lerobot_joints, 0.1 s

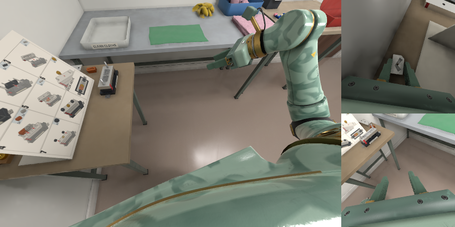R joints 20 48 18 131 -141 106 -39, 477 -316 200, 60 42 -68, 58 -82 0, 51. L joints 39 47 -13 78 -148 70 -23, 639 483 30, 64 -4 -77, -6 -100 0, 29. Torso joints 245. Base. Camera 169 -24 483, 48 -18 -86, -36 -93 0
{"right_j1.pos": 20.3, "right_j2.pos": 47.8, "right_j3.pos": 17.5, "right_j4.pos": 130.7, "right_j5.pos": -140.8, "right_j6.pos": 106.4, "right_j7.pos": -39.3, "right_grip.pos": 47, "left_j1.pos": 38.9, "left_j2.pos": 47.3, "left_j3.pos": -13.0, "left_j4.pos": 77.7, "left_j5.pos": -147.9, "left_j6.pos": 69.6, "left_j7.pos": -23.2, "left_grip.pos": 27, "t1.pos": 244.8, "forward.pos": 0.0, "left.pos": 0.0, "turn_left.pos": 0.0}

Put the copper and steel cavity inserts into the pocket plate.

{"right_j1.pos": 20.2, "right_j2.pos": 47.8, "right_j3.pos": 17.7, "right_j4.pos": 130.8, "right_j5.pos": -140.7, "right_j6.pos": 106.5, "right_j7.pos": -39.3, "right_grip.pos": 47, "left_j1.pos": 37.7, "left_j2.pos": 49.9, "left_j3.pos": -12.4, "left_j4.pos": 81.1, "left_j5.pos": -145.9, "left_j6.pos": 71.2, "left_j7.pos": -24.4, "left_grip.pos": 1, "t1.pos": 244.8, "forward.pos": 0.0, "left.pos": 0.0, "turn_left.pos": 0.0}
